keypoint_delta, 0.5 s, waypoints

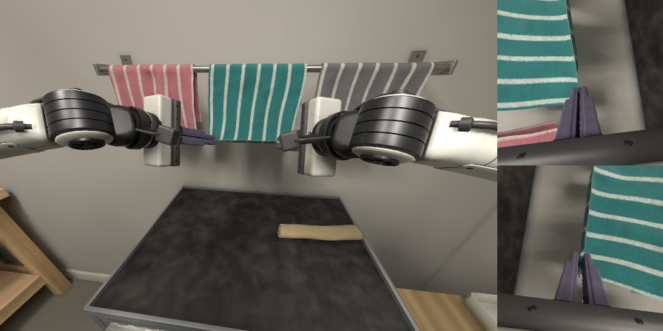R 89 149 407, -24 38 89, 4 -91 40, 8. L -107 150 431, 43 38 82, -5 91 -41, 2. Base. Head 15 28. Camera 1401, 0 47 88, 100 0 0

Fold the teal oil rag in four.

R491443485495556451496573461 L493442485493564447495566465 B500500500
